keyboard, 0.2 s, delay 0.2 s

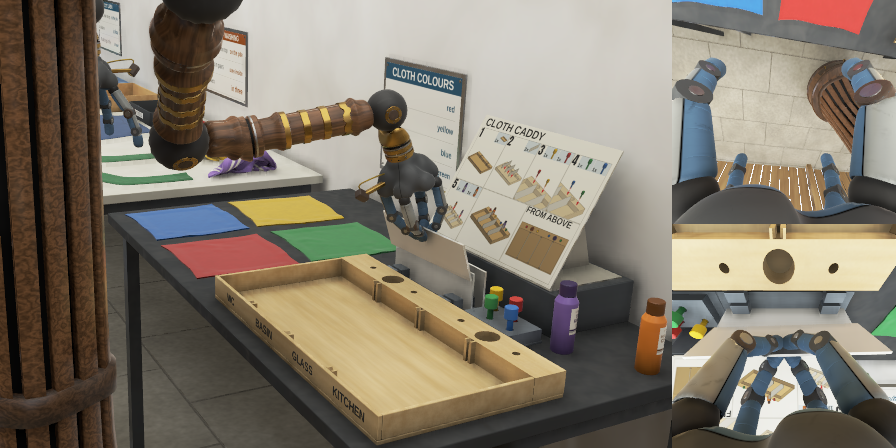R 203 556 1825, 33 93 18, 24 -26 94, 5, tips 0 -13 177, 12 -2 176, 0 12 176, -12 0 176. L -531 412 1982, 0 100 0, 99 0 -14, 195, tips 0 110 179, 110 0 179, 0 -110 179, -110 0 179. Base. Camera 1521, 1 29 96, 100 -3 0

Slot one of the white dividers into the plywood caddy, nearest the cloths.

R> a3 r10 s1 k3 j5 x5
